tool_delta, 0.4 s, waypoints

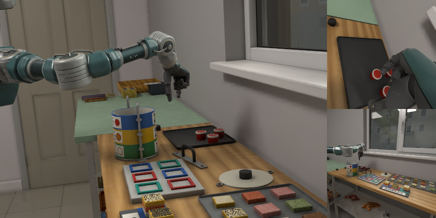R 23 238 1512, -3 100 1, 49 1 87, 34, tips 14 13 124, 15 81 125, 6 43 74, -10 40 66, -22 39 59. Base. Camera 1272, -1 18 98, 100 7 0

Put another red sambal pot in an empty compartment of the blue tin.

R462581536499497501501t500500500i500500500m500500500r500500500l500500499 B500499500
